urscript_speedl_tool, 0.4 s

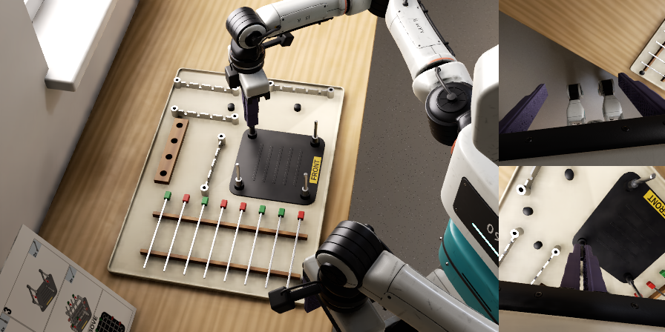R -42 1192 1016, 0 100 0, 31 0 -95, 6. L 87 997 420, 0 100 0, -44 0 90, 128. Camera 1260, -3 80 60, 100 4 0

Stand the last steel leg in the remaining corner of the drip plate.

speedl(in_tool([0.000, 0.001, 0.014, 0.00, 0.00, 0.00]), a=5) # right
rq_move(215) # right
speedl(in_tool([0.000, 0.000, 0.000, 0.00, 0.00, 0.00]), a=5) # left
rq_move(0) # left
